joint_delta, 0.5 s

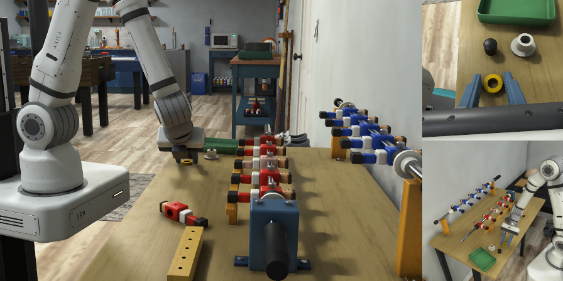R joints -4 16 141 61 54 28, 343 180 16, -18 70 -70, 97 25 1, 34. Torso joints 403. Camera 815 -848 331, -36 91 -23, 93 37 0

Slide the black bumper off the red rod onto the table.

R431410462356450726513
